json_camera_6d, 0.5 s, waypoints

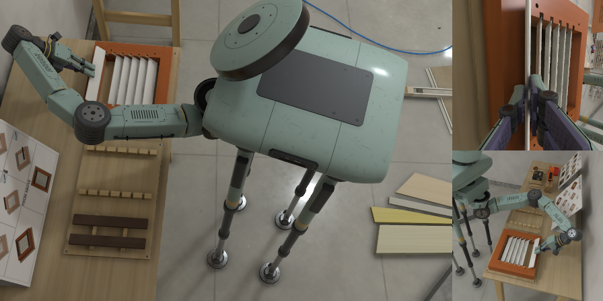R -451 -262 1631, 65 25 71, 76 -26 -60, 5. Base. Camera 1451, 7 -44 -89
{"arm": {"position": [-0.451, -0.262, 1.631], "rotation": [-0.040, -0.932, 0.361, 0.756, -0.265, -0.599], "gripper": 0.005}, "base": [0.000, 0.000, 0.000]}

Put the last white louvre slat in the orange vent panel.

{"arm": {"position": [-0.441, -0.256, 1.641], "rotation": [-0.040, -0.932, 0.361, 0.756, -0.265, -0.599], "gripper": 0.000}, "base": [0.000, 0.000, 0.000]}
